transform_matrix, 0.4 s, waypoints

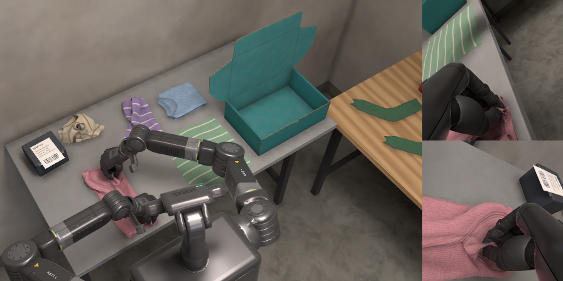R 577 -37 32, 0 0 -100, 50 87 0, 0, tips 17 44 124, 22 57 126, 2 53 126, -12 47 122, -27 49 109. L 355 -57 24, 0 -1 -100, -8 100 -1, 0, tips 14 -39 123, 22 -49 125, 4 -48 125, -13 -48 121, -28 -49 109. Base. Camera -396 280 1560, 48 -36 -80, -57 -82 3
right matrix: -0.866 0.500 0.005 0.577 0.500 0.866 -0.004 -0.037 -0.006 -0.001 -1.000 0.032; gripper: 0.000; thumb: 0.017 0.044 0.124; index: 0.022 0.057 0.126; middle: 0.002 0.053 0.126; ring: -0.012 0.047 0.122; little: -0.027 0.049 0.109
left matrix: -0.996 -0.085 0.004 0.355 -0.085 0.996 -0.005 -0.057 -0.003 -0.005 -1.000 0.024; gripper: 0.000; thumb: 0.014 -0.039 0.123; index: 0.022 -0.049 0.125; middle: 0.004 -0.048 0.125; ring: -0.013 -0.048 0.121; little: -0.028 -0.049 0.109
base: 0.000 0.000 0.000

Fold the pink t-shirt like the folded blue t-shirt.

right matrix: -0.866 0.500 0.004 0.577 0.500 0.866 -0.004 -0.037 -0.006 -0.002 -1.000 0.028; thumb: 0.021 0.084 0.098; index: 0.019 0.030 0.113; middle: 0.005 0.041 0.119; ring: -0.012 0.048 0.122; little: -0.028 0.050 0.110
left matrix: -0.996 -0.086 0.006 0.355 -0.086 0.996 -0.007 -0.058 -0.006 -0.007 -1.000 0.019; thumb: 0.021 -0.079 0.099; index: 0.018 -0.024 0.112; middle: 0.005 -0.036 0.118; ring: -0.013 -0.048 0.122; little: -0.028 -0.050 0.109
